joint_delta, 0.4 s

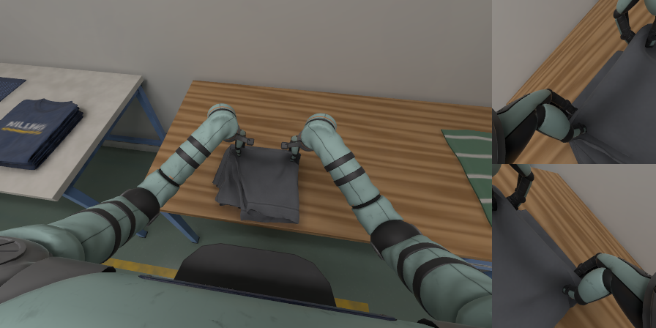R joints 33 15 -28 89 52 -103 65, 492 -91 904, -23 5 -97, 97 11 -23, 2, tips 15 33 103, 18 48 105, 3 48 105. L joints 33 14 -26 88 51 -103 62, 494 93 905, -23 -4 -97, -97 13 23, 6, tips 14 -28 105, 19 -47 106, 2 -47 105. Torso joints 354. Base. Head 8 55. Camera 80 10 1471, 54 8 -84, 14 -99 0

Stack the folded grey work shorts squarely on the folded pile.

R553484503363518553441498t502527486i498479490m501490495 L557484501360512547451494t503468484i498522488m502510494
